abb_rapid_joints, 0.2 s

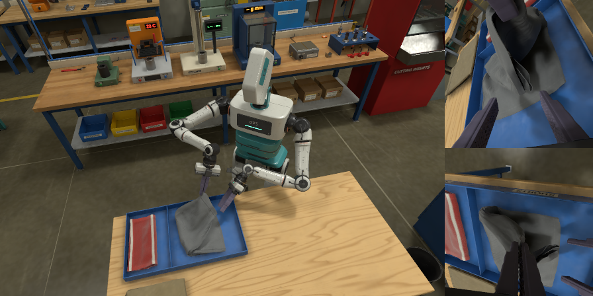R joints 82 35 -81 111 -123 92 37, 530 -135 173, 46 -6 -88, -50 80 -32, 3. L joints 41 20 -72 112 -2 -74 16, 522 -25 89, 78 -27 -57, -61 -53 -59, 69. Torso joints 401. Base. Camera 1241 411 1386, -62 -35 -70, -45 89 -4
T_ROB_R: MoveAbsJ [81.6,34.7,-80.7,110.6,-122.6,92.4,37.4], vmax, fine, tool0;
T_ROB_R: g_MoveTo 3.3;
T_ROB_L: MoveAbsJ [40.9,20.4,-72.1,111.8,-1.6,-73.7,15.8], vmax, fine, tool0;
T_ROB_L: g_MoveTo 69.2;
Set_torso [400.9];
Set_base [0.0,0.0,0.0];

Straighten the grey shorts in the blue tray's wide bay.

T_ROB_R: MoveAbsJ [81.6,34.8,-80.8,110.7,-122.7,92.5,37.5], vmax, fine, tool0;
T_ROB_R: g_MoveTo 0.0;
T_ROB_L: MoveAbsJ [39.2,16.1,-71.1,109.8,-5.4,-77.1,20.5], vmax, fine, tool0;
